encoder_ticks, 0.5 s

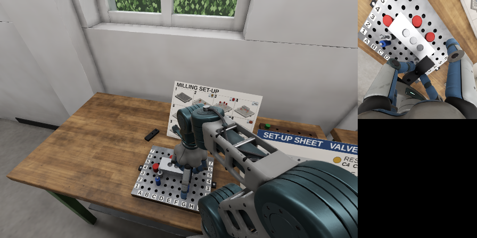R joints -38 -3 -27 140 0 67 129, 340 225 996, 0 0 -100, 2 -100 0, 22, tips 0 -20 156, 97 0 156, 0 21 157, -98 0 156. Torso joints 575. Base. Head 14 43. Camera 21 184 1552, 71 18 -68, 25 -97 0
1621,2017,1746,3638,2053,2805,3513,22,0,-20,156,97,0,156,0,21,157,-98,0,156,575,0,0,2048,2211,2538

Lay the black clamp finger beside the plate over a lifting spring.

1621,2018,1748,3652,2052,2788,3511,8,0,-6,150,97,0,156,0,1,145,-97,0,156,575,0,0,2048,2209,2538
